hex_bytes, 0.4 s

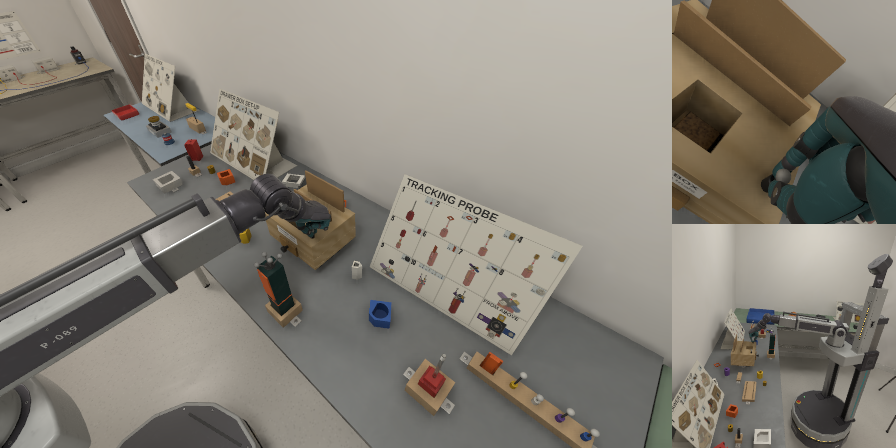R -100 591 573, -5 100 -2, 69 5 72, 0, tips 14 44 120, 17 60 122, 6 33 71, -8 29 65, -17 31 57. Base. Camera 756, -4 70 71, 100 6 0

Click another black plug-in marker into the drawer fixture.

802806754800800800FFF8008008008008008007FF8027F4800800800800800800800800800
